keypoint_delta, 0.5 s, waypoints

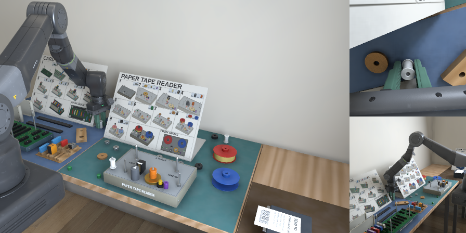R -331 632 1201, 0 100 -1, -57 -1 -82, 23. Base. Camera 1389, 2 43 90, 100 -4 0

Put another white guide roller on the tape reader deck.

R499483500489499483514500520 B500500500
